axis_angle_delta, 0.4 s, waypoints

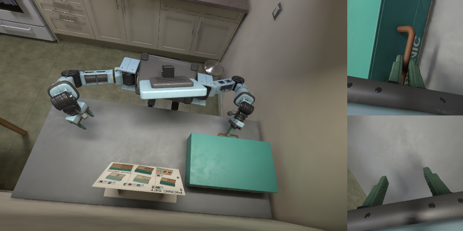R 460 -388 184, 3 24 -97, 99 -16 -1, 72. L 348 464 105, 71 -30 -64, -68 -5 -73, 12. Base. Camera 780 23 1111, -44 6 -90, -14 98 13

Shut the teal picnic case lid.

right position: 0.1 0.1 0.0
left rotation: 0.75 0.66 0.01 0.7; gripper: 2.8
base: -0.1 0.0 0.0
